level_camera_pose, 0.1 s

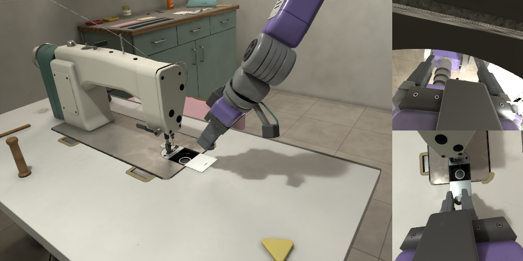R 4 330 588, -48 82 30, 53 0 85, 19. L 171 148 -61, 0 100 0, -79 0 61, 94. Camera 403, -3 46 89, 100 6 0
R501582397452582530553500585019 L543537235500600500421500561094

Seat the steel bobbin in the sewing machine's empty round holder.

R496582401454582534560500580015
